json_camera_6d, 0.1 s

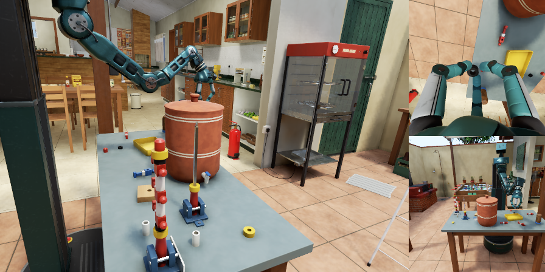R -8 -181 1235, -3 98 22, -99 -1 -10, 22, tips 0 -20 152, 13 8 151, -19 11 152. Base. Camera 456, 4 -95 -30
{"arm": {"position": [-0.008, -0.181, 1.235], "rotation": [0.099, 0.220, -0.970, -0.995, -0.005, -0.103], "gripper": 0.022, "thumb": [0.000, -0.020, 0.152], "index": [0.013, 0.008, 0.151], "middle": [-0.019, 0.011, 0.152]}, "base": [0.000, 0.000, 0.000]}

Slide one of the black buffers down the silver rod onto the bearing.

{"arm": {"position": [0.009, -0.189, 1.180], "rotation": [-0.081, 0.205, -0.975, -0.997, -0.036, 0.075], "gripper": 0.020, "thumb": [0.000, -0.017, 0.151], "index": [0.015, 0.008, 0.151], "middle": [-0.017, 0.010, 0.151]}, "base": [0.000, 0.000, 0.000]}
